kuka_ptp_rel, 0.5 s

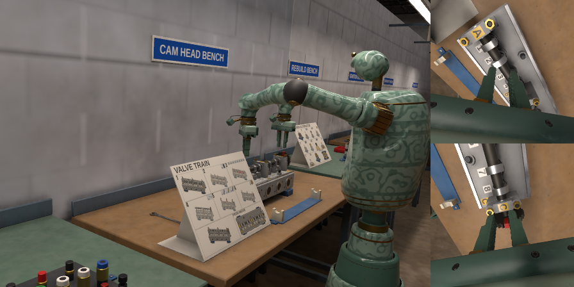R joints 107 32 -101 105 -112 99 -34, 452 -123 236, 0 0 -100, 96 -27 0, 22. L joints 115 29 -118 81 -96 89 49, 547 191 235, 0 0 -100, 51 -86 0, 22. Torso joints 368. Base. Camera 119 1770 534, 33 -93 -16, -94 -35 6

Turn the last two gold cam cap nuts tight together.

R: PTP_REL {A1 3.92, A2 -0.65, A3 -4.85, A4 2.13, A5 4.25, A6 -4.85, A7 -55.74}
L: PTP_REL {A1 -0.79, A2 1.51, A3 -1.19, A4 -5.97, A5 0.80, A6 0.65, A7 51.65}
